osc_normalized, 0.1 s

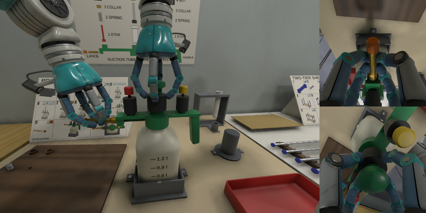R 354 -205 257, -1 1 -100, -72 70 1, 40, tips 0 -27 123, 26 0 123, 0 26 122, -27 0 123. L 427 -87 197, -14 -21 -97, 96 21 -19, 13, tips 0 13 122, 12 0 123, 0 -13 123, -14 0 123. Base. Head -38 20. Camera 151 -57 315, 75 -58 -34, -61 -79 0

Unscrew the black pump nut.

[0.000, 0.000, 0.000, 0.003, 0.000, 0.319, 0.62, 0.000, 0.000, 0.000, 0.000, 0.000, 0.000, 0.000, 0.000, 0.000, 0.000, 0.000, 0.000, 0.000, 0.000, 0.000, 0.000, 0.000, 0.000, 1.00, 0.000, 0.000, 0.000, 0.000, 0.000, 0.000, 0.000, 0.000, 0.000, 0.000, 0.000, 0.000, 0.000, 0.000, 0.000, 0.000, 0.000]
